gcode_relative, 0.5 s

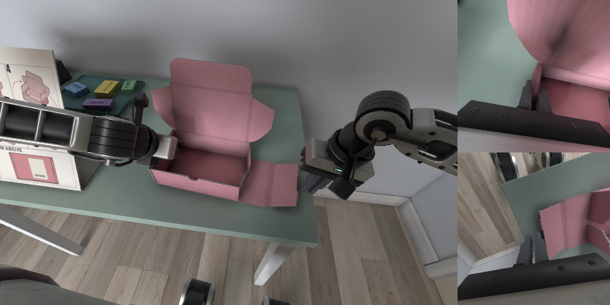R 379 -110 38, 1 18 -98, 3 98 18, 7. L 427 237 36, 62 -1 -78, -3 -100 -1, 9. Base. Head 12 50. Camera 115 16 432, 63 13 -77, 21 -98 0

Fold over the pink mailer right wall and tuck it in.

T1 G91 G1 X-1.2 Y-0.2 Z-16.9 A-0.3 B-0.1 C0.0 S9.8
T2 G91 G1 X0.0 Y0.0 Z0.0 A0.0 B0.0 C0.0 S0.2
